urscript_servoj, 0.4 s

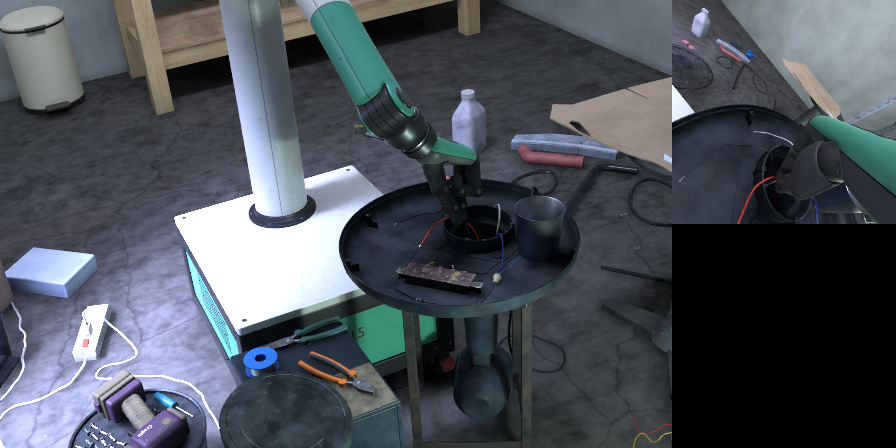R joints -10 4 43 52 -51 -133, 387 180 489, 21 5 -98, -22 97 0, 0, tips 21 49 155, 25 64 155, 9 56 79. Camera 1606 -486 1303, -81 29 -51, 39 91 -11
servoj([-0.1691, 0.0715, 0.7475, 0.9044, -0.8849, -2.3201])
rq_move(255)
set_thumb([0.021, 0.049, 0.155])
set_index([0.025, 0.064, 0.155])
set_middle([0.009, 0.056, 0.079])

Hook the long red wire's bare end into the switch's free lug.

servoj([-0.1713, 0.0443, 0.7807, 0.9450, -0.8269, -2.3104])
set_thumb([0.023, 0.065, 0.150])
set_index([0.027, 0.053, 0.151])
